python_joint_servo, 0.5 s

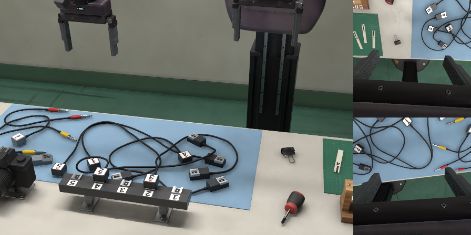R joints -30 141 25 86 -77 44 116, 509 -388 1151, 0 0 -100, 0 -100 0, 110. L joints 144 1 -128 75 -74 61 154, 512 26 1219, 0 0 -100, 0 -100 0, 110. Torso joints 751. Camera 1484 130 1633, -81 -25 -54, -28 96 -3
right.servo_j([-0.522, 2.463, 0.441, 1.492, -1.337, 0.759, 2.023])
right.gripper.move(0.110)
left.servo_j([2.512, 0.011, -2.231, 1.309, -1.290, 1.056, 2.691])
left.gripper.move(0.110)
torso.move(0.751)

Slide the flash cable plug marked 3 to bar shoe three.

right.servo_j([-0.521, 2.469, 0.439, 1.483, -1.342, 0.769, 2.016])
left.servo_j([2.517, 0.002, -2.239, 1.295, -1.300, 1.071, 2.674])
torso.move(0.735)
